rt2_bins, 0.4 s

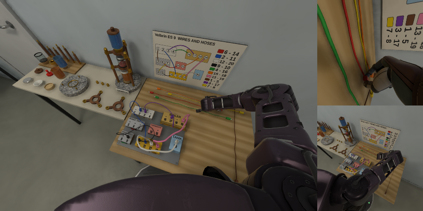R 467 -426 15, -27 -65 -71, 92 -39 0, 1, tips 12 28 104, 18 46 106, 6 36 54, -8 34 50, -18 33 45. Base. Head -5 57. Camera 119 -8 647, 54 -4 -84, -8 -100 0

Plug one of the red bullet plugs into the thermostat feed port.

0 129 133 147 132 126 133 255 129 128 128 128 128 128 128 128 127 128 128 127 128 129 127 128 128 128 128 128
